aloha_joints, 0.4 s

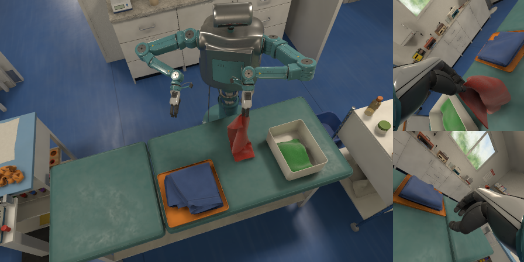R joints 73 73 -85 139 11 -67 84, 480 -261 963, 39 0 -92, 92 0 39, 26, tips 15 27 124, 21 67 126, 4 68 125. L joints 114 39 -96 125 63 -91 96, 482 142 1059, 5 1 -100, -98 -19 -5, 0, tips 16 -40 125, 21 -54 127, 4 -55 126. Torso joints 292. Base. Camera 1377 151 2253, -52 -17 -84, -21 98 -7
[1.993, 0.686, -1.674, 2.176, 1.100, -1.583, 1.676, 0.00, 0.016, -0.040, 0.125, 0.021, -0.054, 0.127, 0.004, -0.055, 0.126, 1.274, 1.269, -1.484, 2.428, 0.190, -1.167, 1.471, 0.27, 0.015, 0.027, 0.124, 0.021, 0.067, 0.126, 0.004, 0.068, 0.125, 0.292, 0.000, 0.000, 0.000]

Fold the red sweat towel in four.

[1.961, 0.808, -1.660, 2.173, 1.093, -1.342, 1.323, 0.00, 0.019, -0.075, 0.107, 0.019, -0.029, 0.115, 0.005, -0.042, 0.120, 1.274, 1.269, -1.484, 2.428, 0.190, -1.168, 1.471, 0.27, 0.015, 0.026, 0.124, 0.021, 0.067, 0.125, 0.004, 0.068, 0.125, 0.292, 0.000, 0.000, 0.000]
